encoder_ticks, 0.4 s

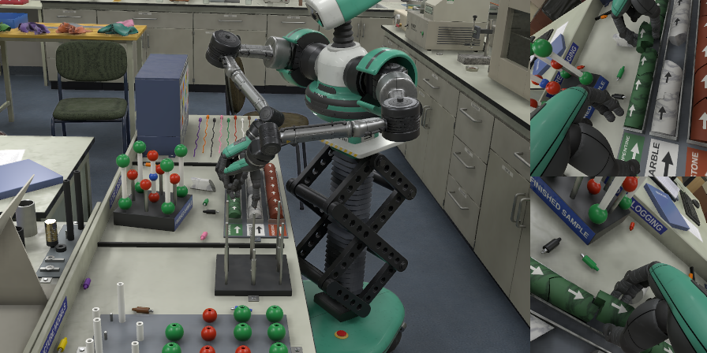R joints 109 10 -117 109 -118 88 -46, 441 11 852, 2 0 -100, 87 -50 2, 30, tips 15 25 124, 24 70 125, 6 70 125, -10 43 56, -22 42 51. L joints 90 58 -91 87 119 -62 -62, 528 217 888, 0 0 -100, -17 99 0, 61, tips 15 -9 124, 24 -85 125, 6 -85 125, -10 -40 66, -21 -39 59. Torso joints 234. Base. Camera 1365 1590 1562, -51 -78 -36, -84 54 3
3284,2160,718,3285,707,3044,1526,30,15,25,124,24,70,125,6,70,125,-10,43,56,-22,42,51,3076,2710,1013,3035,3401,1348,1343,61,15,-9,124,24,-85,125,6,-85,125,-10,-40,66,-21,-39,59,234,0,0,2048

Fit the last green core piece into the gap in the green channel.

3271,2209,697,3349,606,2994,1626,15,18,54,114,22,53,120,5,54,119,-10,43,56,-22,42,52,3076,2711,1013,3035,3401,1348,1343,61,15,-9,124,24,-85,125,6,-85,125,-10,-40,66,-21,-39,59,234,0,0,2048
